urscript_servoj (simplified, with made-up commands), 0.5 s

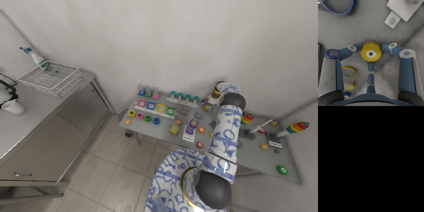R joints 7 69 3 54 -3 57 -5, 672 -65 823, -1 0 -100, 100 1 -1, 59, tips 0 -37 146, 32 19 146, -32 18 146. Torso joints 576. Base. Camera 10 174 1592, 56 19 -80, 32 -95 0
servoj([0.1287, 1.2078, 0.0512, 0.9483, -0.0599, 0.9941, -0.0835])
rq_move(150)
set_thumb([0.000, -0.037, 0.146])
set_index([0.032, 0.019, 0.146])
set_middle([-0.032, 0.018, 0.146])
set_torso([0.576])
set_base([0.000, 0.000, 0.0000])

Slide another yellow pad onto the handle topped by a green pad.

servoj([0.1278, 1.2141, 0.0509, 0.9491, -0.0600, 0.9852, -0.0830])
rq_move(191)
set_thumb([0.000, -0.033, 0.146])
set_index([0.027, 0.015, 0.146])
set_middle([-0.026, 0.015, 0.146])
set_base([0.000, 0.000, -0.0001])
